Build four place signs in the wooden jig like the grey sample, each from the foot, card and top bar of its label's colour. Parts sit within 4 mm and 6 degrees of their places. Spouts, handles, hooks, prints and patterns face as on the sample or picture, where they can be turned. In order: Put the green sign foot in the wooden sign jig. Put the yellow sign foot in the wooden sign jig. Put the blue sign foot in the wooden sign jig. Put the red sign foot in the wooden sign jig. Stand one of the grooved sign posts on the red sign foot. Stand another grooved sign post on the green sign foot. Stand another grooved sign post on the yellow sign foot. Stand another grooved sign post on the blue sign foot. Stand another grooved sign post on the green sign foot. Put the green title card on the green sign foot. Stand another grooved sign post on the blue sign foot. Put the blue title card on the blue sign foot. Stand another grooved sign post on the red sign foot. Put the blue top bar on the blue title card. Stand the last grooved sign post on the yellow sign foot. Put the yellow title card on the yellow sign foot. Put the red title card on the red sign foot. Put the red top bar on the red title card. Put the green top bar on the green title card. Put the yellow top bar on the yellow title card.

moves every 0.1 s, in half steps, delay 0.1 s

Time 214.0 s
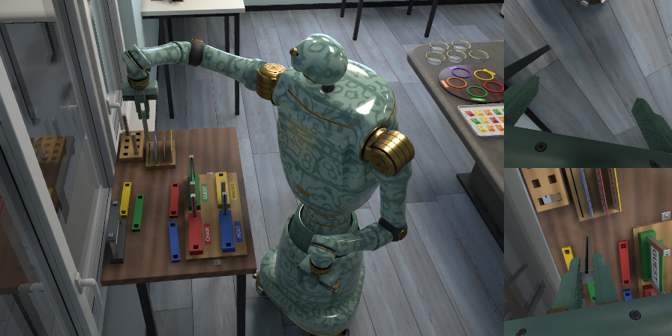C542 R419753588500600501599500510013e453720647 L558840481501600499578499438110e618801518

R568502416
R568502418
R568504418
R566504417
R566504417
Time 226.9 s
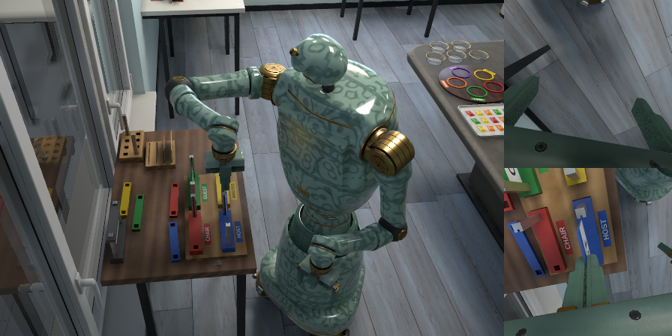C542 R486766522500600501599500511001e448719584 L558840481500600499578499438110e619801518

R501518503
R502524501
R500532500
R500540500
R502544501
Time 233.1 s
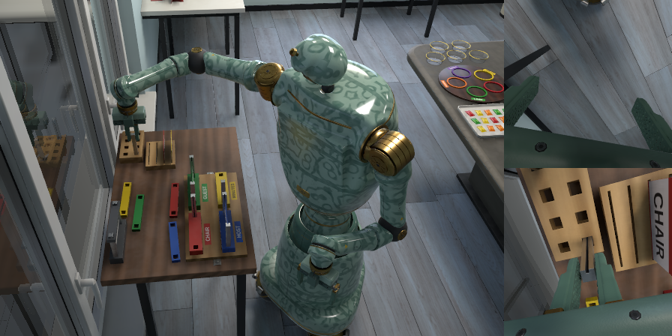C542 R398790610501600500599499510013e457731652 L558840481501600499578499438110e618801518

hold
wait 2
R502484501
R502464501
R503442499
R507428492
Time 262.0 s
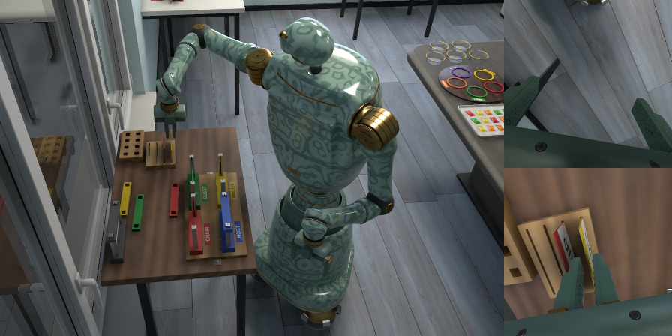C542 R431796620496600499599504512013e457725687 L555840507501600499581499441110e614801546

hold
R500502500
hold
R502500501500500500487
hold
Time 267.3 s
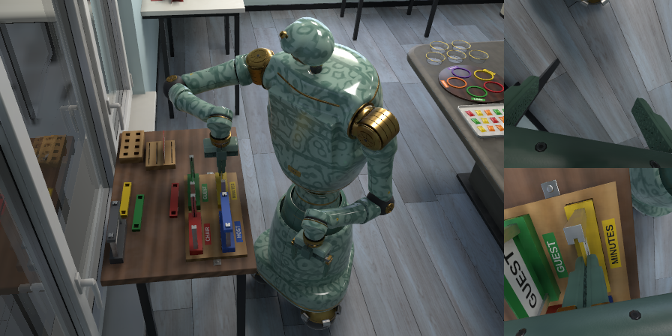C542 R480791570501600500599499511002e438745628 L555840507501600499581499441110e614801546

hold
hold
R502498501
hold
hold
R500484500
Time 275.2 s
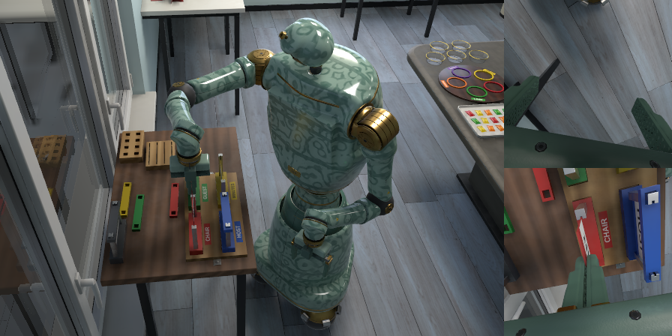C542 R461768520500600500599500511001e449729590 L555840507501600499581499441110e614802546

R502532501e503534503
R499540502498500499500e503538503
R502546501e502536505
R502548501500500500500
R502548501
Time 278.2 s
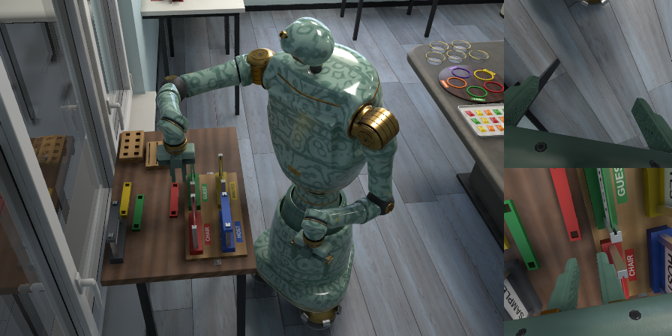C542 R446777546500600499600500509039e438736617 L555840507500600499581499441110e614801546

R463566561
R475584540501502498500e508560543
R488590521e515564524
R495586509502502501500
R499564502
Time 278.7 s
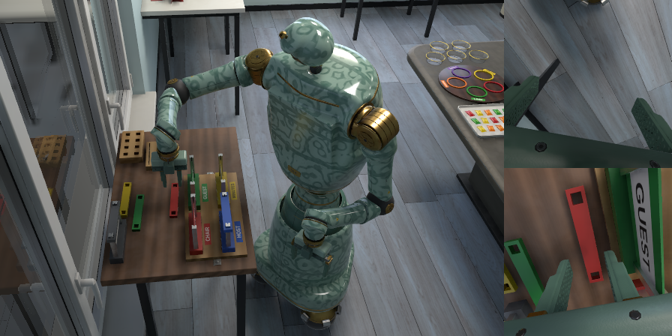C542 R440799556501600500600499507039e440751628 L555840507501600499581499441110e614801546

R502542501
R500518500
R500504500
hold
hold
R502510501
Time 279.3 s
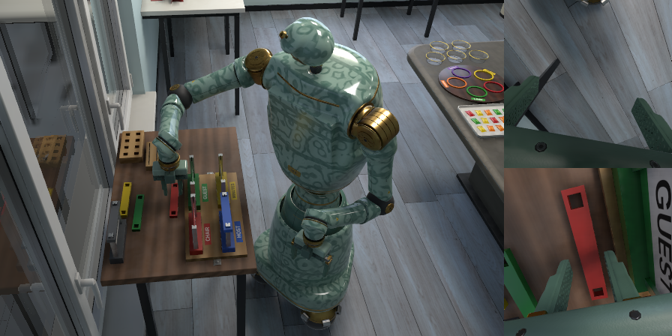C542 R440805556501600501600499507039e441754628 L555840507501600499581499441110e614801546

R502520501
R502528501
R500530500499502502500
R500526500
R500520500
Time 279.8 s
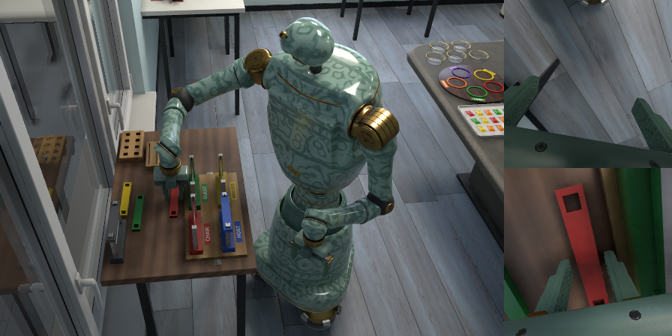C542 R440812556500600500600500506039e443758628 L555840507501600499581499441110e614801546

R500510500
R502502501
hold
R500500500500500500461
hold
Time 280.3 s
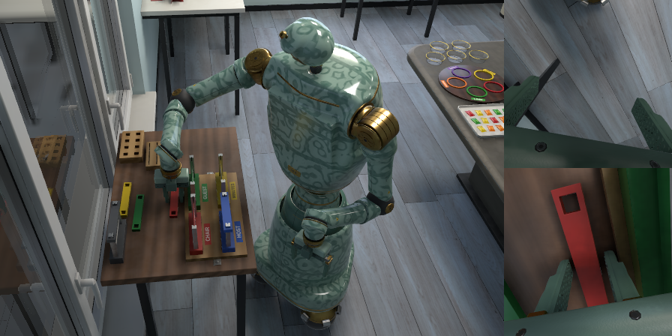C542 R440813555500600500600500506030e443759628 L555840507501600499581499441110e614801546

hold
hold
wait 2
R502482501
R502460501
R502434501500498500500
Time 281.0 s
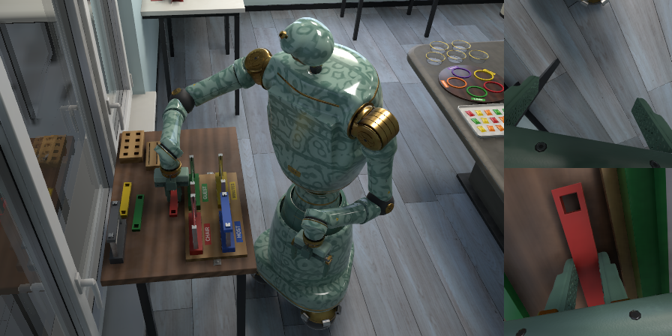C542 R440809555500600500600500506025e442757628 L555840507501600499581499441110e614801546

R503416497
R511406483500498500500
R519406466
R529418449501498498500
R534428436
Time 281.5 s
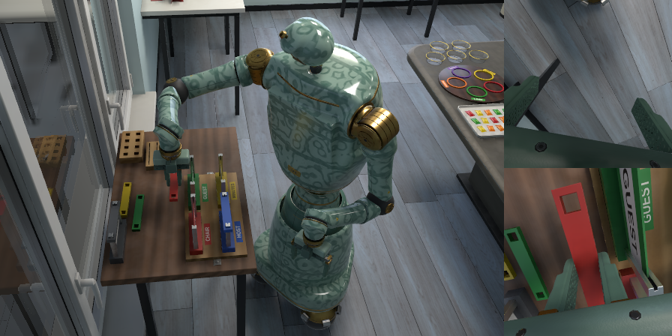C542 R444785548500600500600500508025e438742620 L555840507501600499581499441110e614801546

R540444423500498500500e513468417
R544458418499496502500e523476413
R548466415e532476412
R548470413498498499500
R545488416
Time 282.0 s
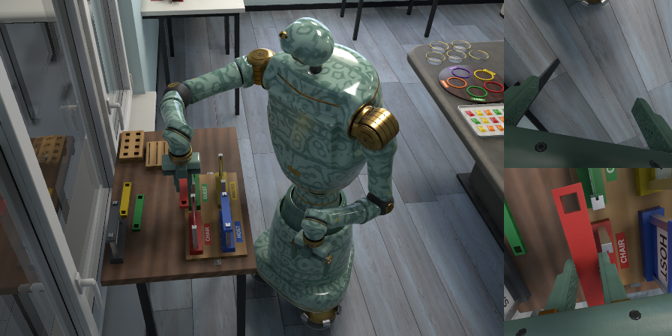C542 R456773526500600501599500510025e446734596 L555840507501600499581499441110e614801546

R540506425
R526522452
R511530483497498501500
R501522498
R500508500500500500500
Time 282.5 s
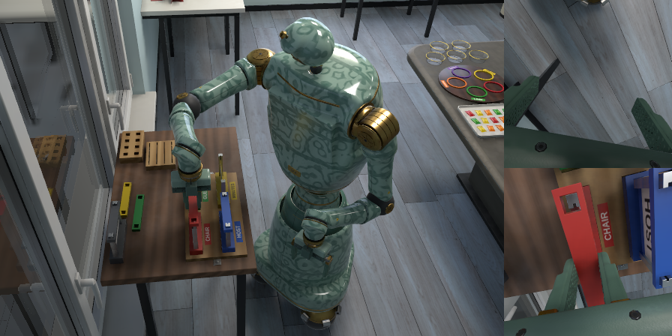C542 R462778515500600500599500512025e452736586 L555840507501600499581499441110e614801546

hold
hold
R501508503
R501518503
R499520502
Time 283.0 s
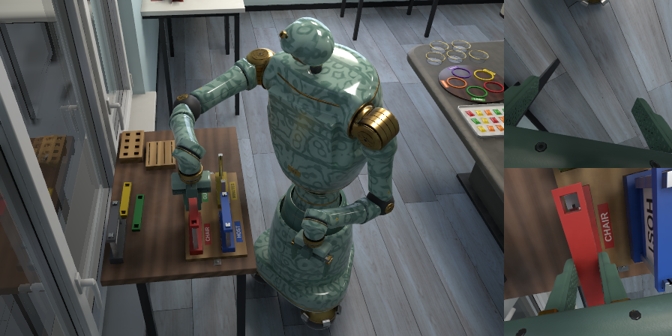C542 R462780515500600500599500511025e453737586 L555840507501600499581499441110e614801546

R499518502
R500510500
hold
R500504500
hold
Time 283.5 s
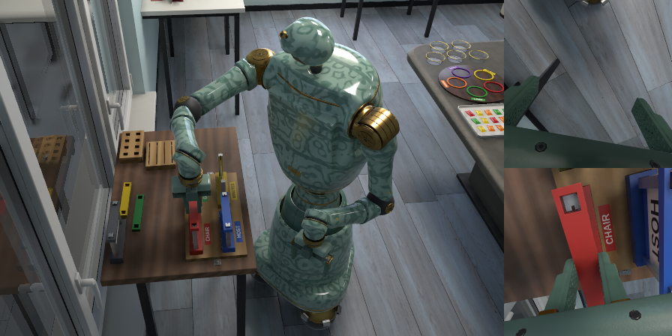C542 R462783514500600500599500511025e453739586 L555840507501600499581499441110e614801546

R502504501
R502514501
R500526500
R499532502
R501530503500502500500
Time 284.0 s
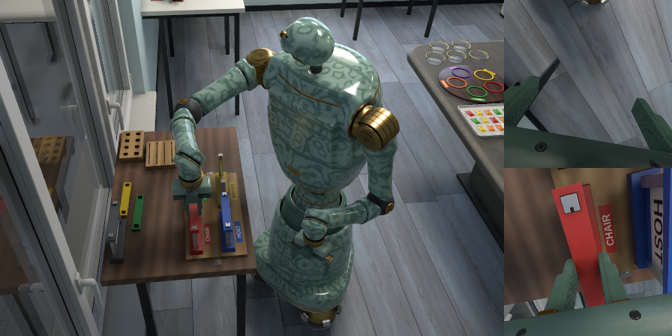C542 R462786514500600500599500511025e453741586 L555840507500600499581499441110e614801546

R501524503
hold
hold
hold
R499512502
R499504502501500498513
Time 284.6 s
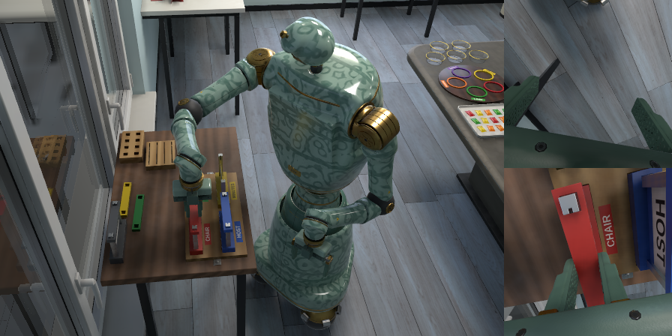C542 R462787515499600500599501510025e453741586 L555840507500600499581499441110e614801546

hold
hold
R502496501
hold
hold
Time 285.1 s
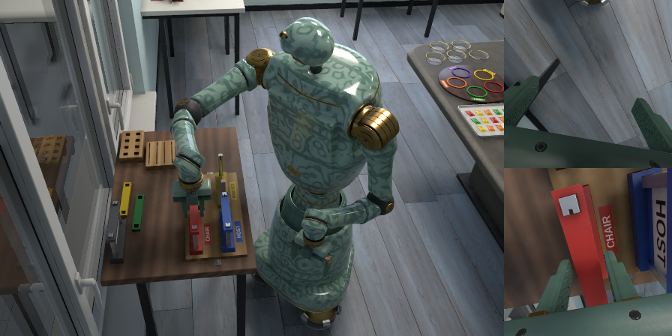C542 R462787515500600500599500510038e453741586 L555840507500600499581499441110e614801546

hold
R500482500e501498498
R495466502
R469462516
R439466533
R419482543500502500500
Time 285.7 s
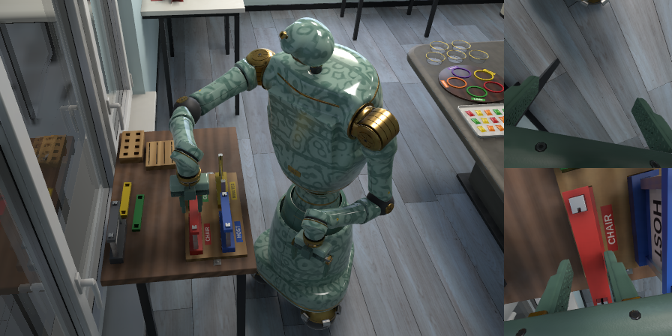C542 R457780517500600500599500511038e450738590 L555840507500600499581499441110e614801546

R409500546
R406510549500502500500
R408514550500502500503
R408518548500502500500
R411526547499502502500
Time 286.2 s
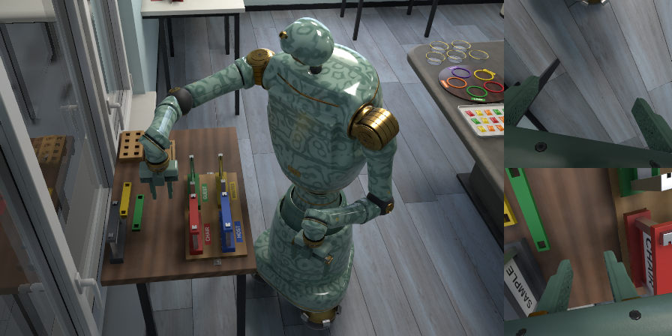C542 R432781530501600500600499509041e443739602 L555840507501600499581499441110e614801546

R419540541499502502500
R427556538
R447570528502502501500
R469576516
R487562506499502502500
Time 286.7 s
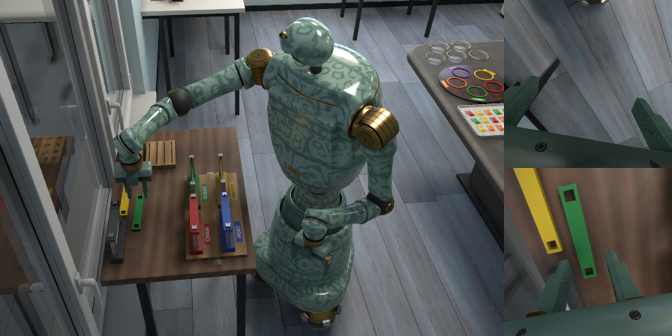C542 R412796540501600501600499507041e444747605 L555840507501600499581499441110e614801546

R497544501
R503520499
hold
hold
R500500500
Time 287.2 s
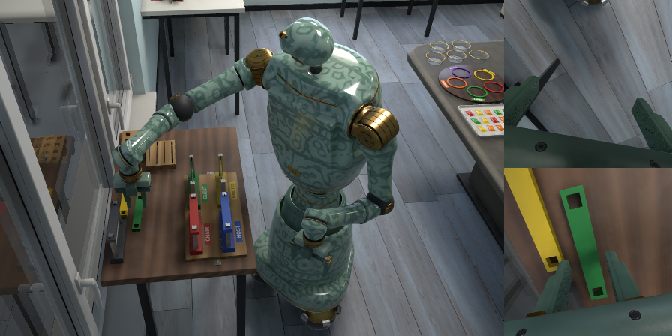C542 R411804540500600500600500506041e445749605 L555840507501600499581499441110e614801546

hold
hold
R502510501
R500520500
R500528500
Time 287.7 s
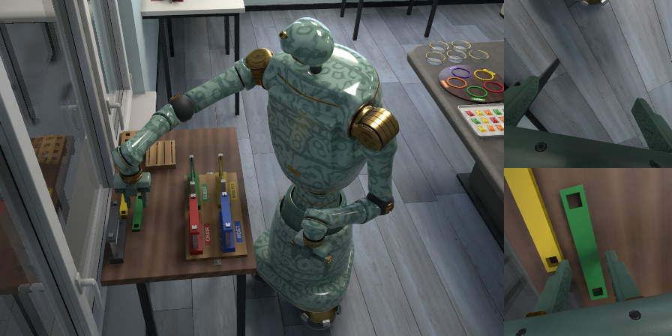C542 R411806540500600500600500506041e445750604 L555840507501600499581499441110e614801546

R500532500
R499528502
R502520501
R502510501
hold
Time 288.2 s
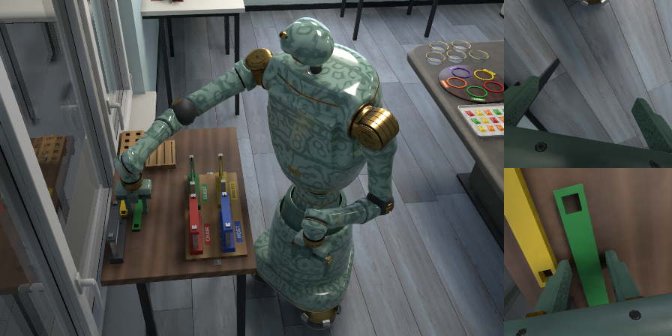C542 R411813540500600500600500506041e447753604 L555840507501600499581499441110e614801546

hold
R500498500500500500460
hold
hold
hold
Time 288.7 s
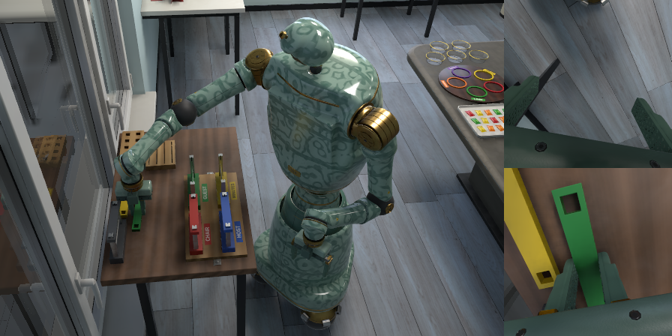C542 R411813540500600500600500506025e447753603 L555840507501600499581499441110e614801546

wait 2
R504482501
R509462505
R527444514
R549430524500498500500
R565430532
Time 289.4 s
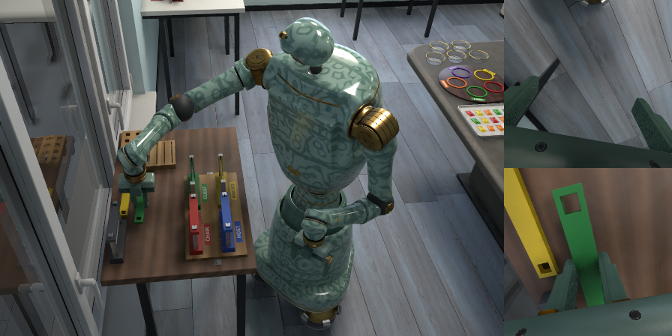C542 R417802543499600499600501507025e443751611 L555840507501600499581499441110e614801546

R578434537501498498500
R583440541
R585444541503498497500
R587444542503496497500
R587444542
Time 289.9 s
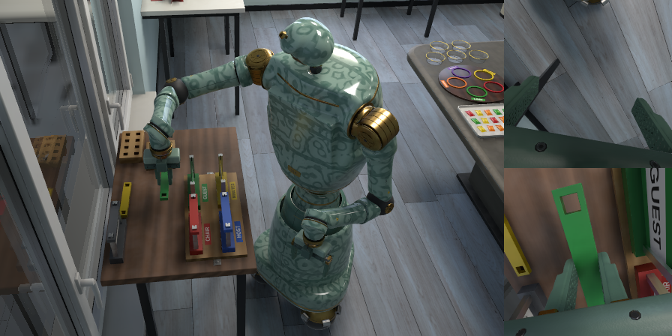C542 R439785554499600500600501509025e438743625 L555840507501600499581499441110e614801546

R583448541501498498500
R578458537501498498500
R556482527
R529504513e501506504
R513510505
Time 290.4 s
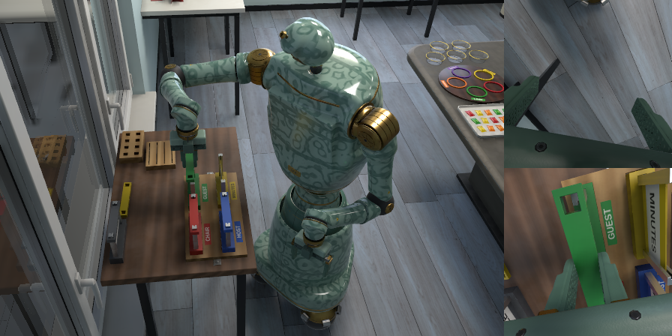C542 R456778562500600500599500510025e436737630 L555840507500600499581499441110e614801546

hold
hold
hold
R497508501
R497516501
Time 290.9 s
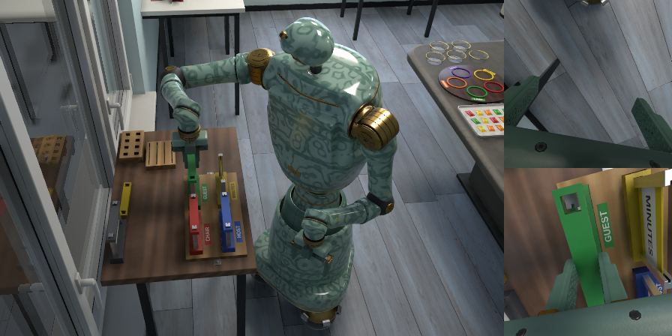C542 R456779562500600500599500510025e436738630 L555840507501600499581499441110e614801546

R500518500
R500516500
R500510500
hold
hold
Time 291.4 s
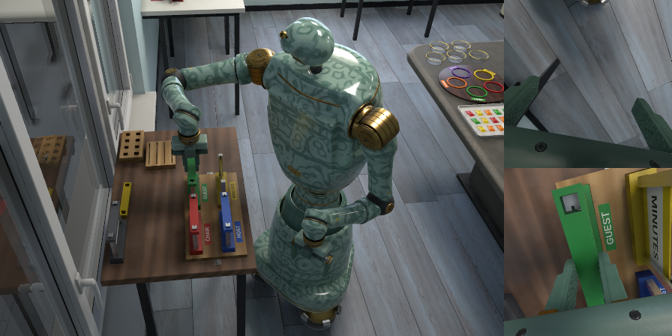C542 R456783562500600500599500510025e437740631 L555840507501600499581499441110e614801546

hold
R501514503
R501526503
R501532503
R499530502
R501522503
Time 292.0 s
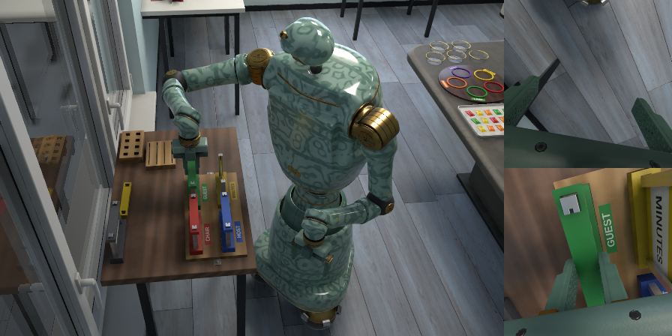C542 R456786562500600499599500510025e437742631 L555840507500600499581499441110e614801546

R499520502503498499500
hold
hold
R501510503
R501504503500500500513
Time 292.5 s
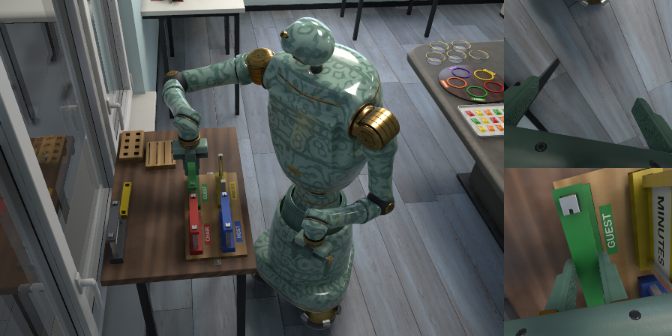C542 R456787562500600500599500511025e437743631 L555840507501600499581499441110e614801546

hold
R499502502
hold
hold
R502498501
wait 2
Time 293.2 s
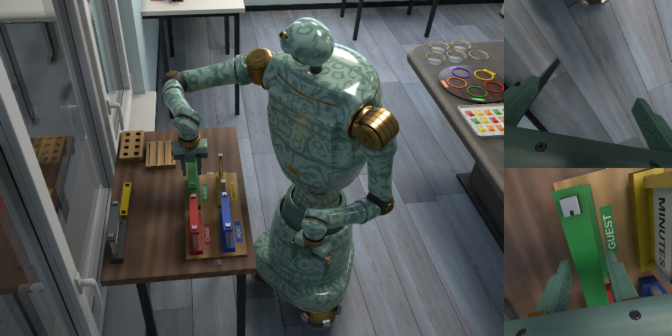C542 R456787562500600500599500511038e437743632 L555840507501600499581499441110e614801546

hold
R500486500
R496470501
R472462496
R445464493
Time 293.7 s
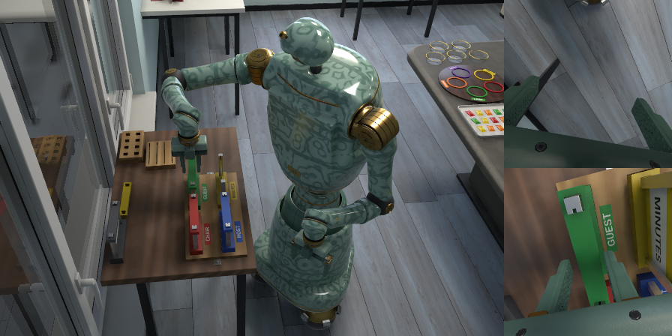C542 R454782562500600500599500511038e437739631 L555840507500600499581499441110e614801546

R424478492e499496502
R412494492500502500500e501508496
R406504490e502512490
R406510490501500503503
R403512491499502502500
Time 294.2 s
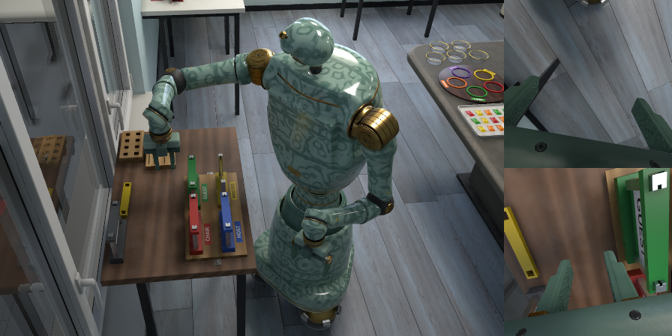C542 R430780559501600501599499510041e437740629 L555840507501600499581499441110e614801546

R403514491
R406520490
R410530489
R421546491
R432562493501502503500
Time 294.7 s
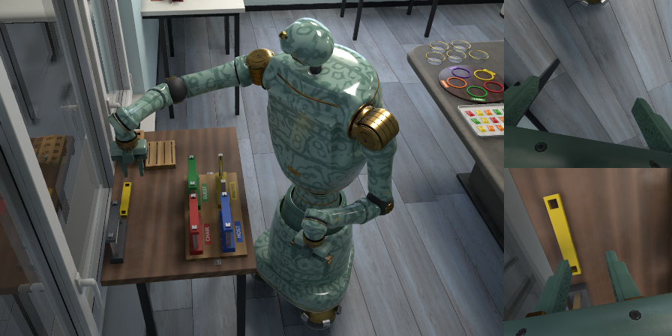C542 R405787556501600500600499509041e439743619 L555840507501600499581499441110e614801546

R453572496
R474572497
R490556498
R498538499
R500518500
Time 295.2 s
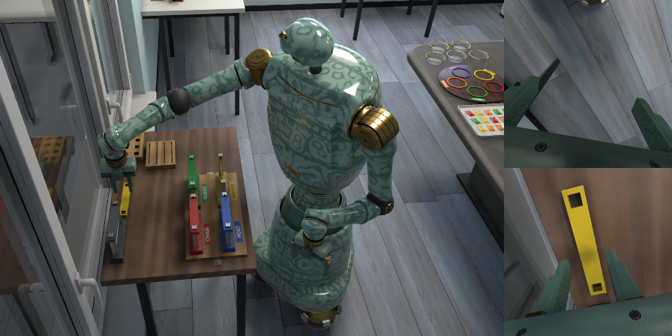C542 R398804555500600501600499508041e442749613 L555840507501600499581499441110e614801546

R500506500
hold
hold
R502510501
R502522501
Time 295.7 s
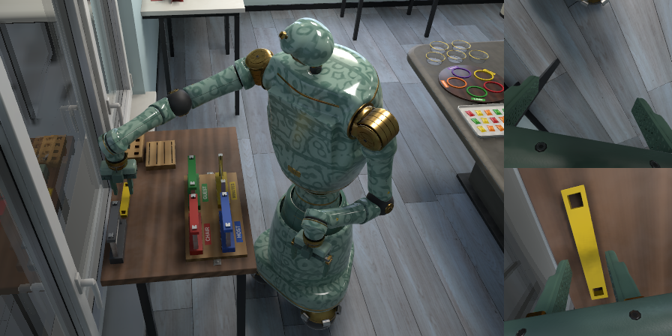C542 R398805555500600501600500508041e442750613 L555840507501600499581499441110e614801546

R502528501
R500530500
R500528500
R502520501
R501510503
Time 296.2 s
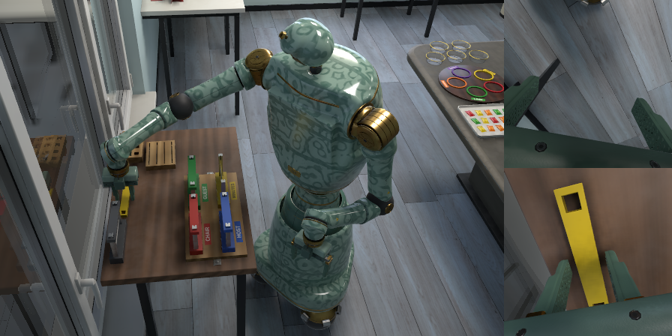C542 R398813555500600501600500508041e443752611 L555840507501600499581499441110e614801546

R500502500
hold
R500498500498500499460
hold
hold
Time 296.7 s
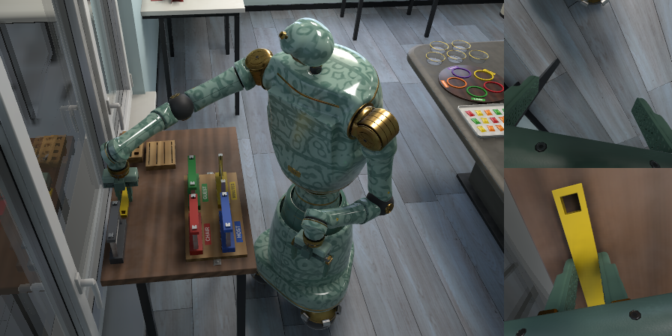C542 R398813555500600500600500508025e444753611 L555840507501600499581499441110e614801546

hold
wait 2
R502482501
R502464501
R506438502
R516420502
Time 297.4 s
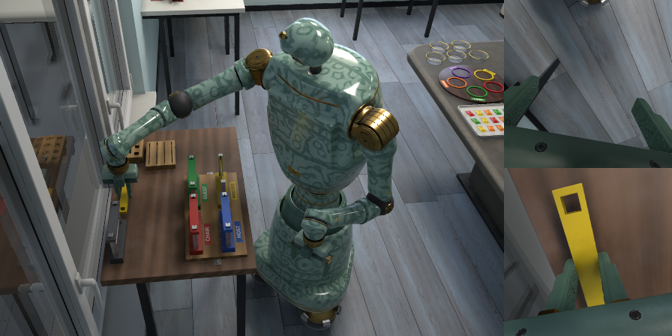C542 R398806555500600500600500508025e442750614 L555840507501600499581499441110e614801546

R537414505
R555418507
R573430509
R586444510
R593462512503498499500
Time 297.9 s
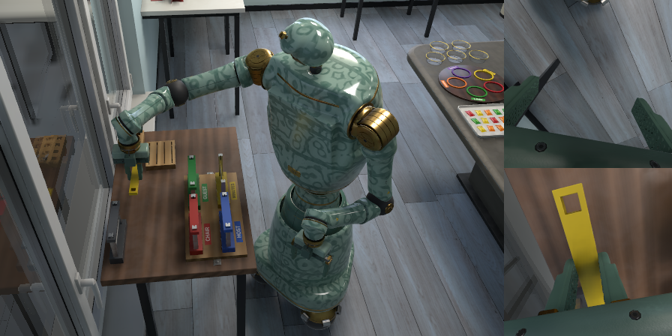C542 R414786557499600499600501508025e438745625 L555840507501600499581499441110e614801546

R600472512
R604474512
R602476511
R600476511
R602476511501498496500
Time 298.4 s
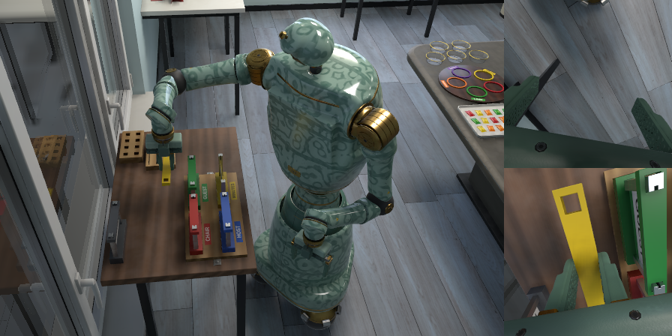C542 R441778560499600500600501509025e436739631 L555840507501600499581499441110e614801546

R602476511
R604476512
R604478512
R602482511e501484468
R595498509501498498500
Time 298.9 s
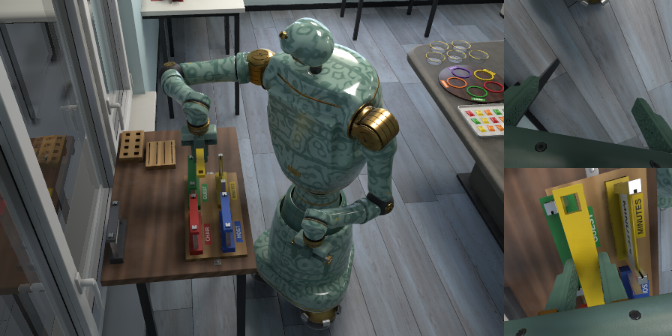C542 R469773564500600501600500510025e436732626 L555840507501600499581499441110e614801546

R585514507
R554526504
R520530503
R504520501
hold
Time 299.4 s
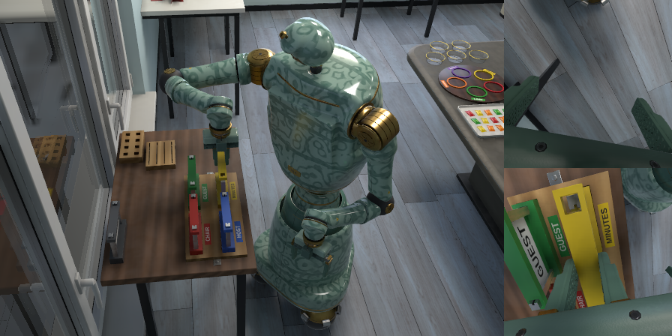C542 R481778565500600501599500511025e437735621 L555840507501600499581499441110e614801546

hold
R502508501
R502518501
R502520501
R500516500
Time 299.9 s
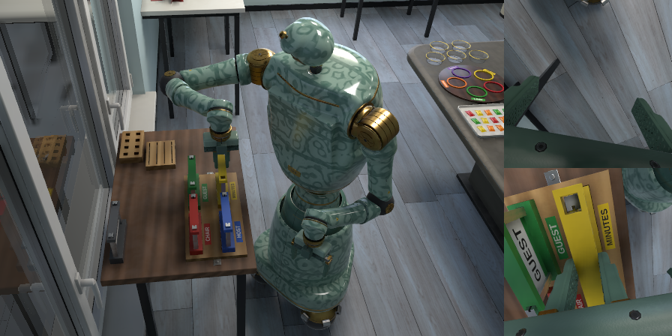C542 R481781565501600501599499511025e437737621 L555840507501600499581499441110e614801546

R500510500
hold
hold
hold
R501514503
R501526503
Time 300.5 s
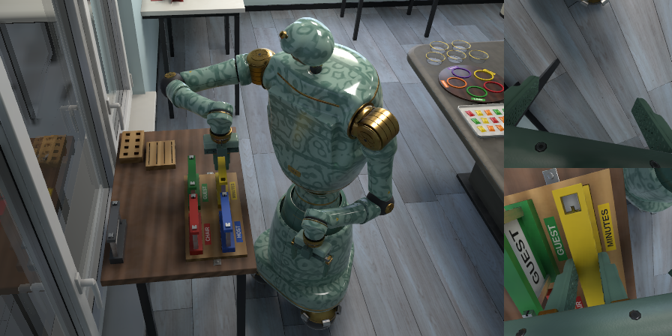C542 R481783565500600501599500511025e437739622 L555840507501600499581499441110e614801546

R501530503
R501528503
R501522503
hold
hold
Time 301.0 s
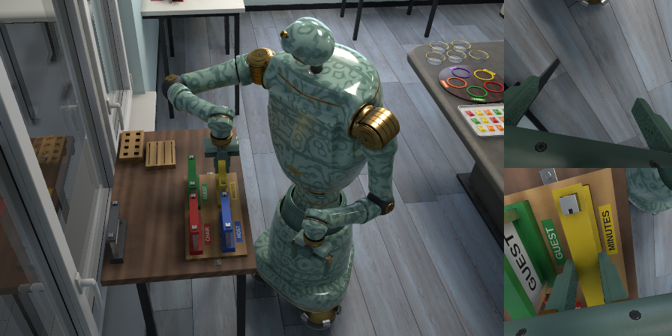C542 R481786565500600500599500511025e438741622 L555840507500600499581499441110e614801546

R499510502
R499504502500500500513e501510503
hold
R501502503
hold
hold
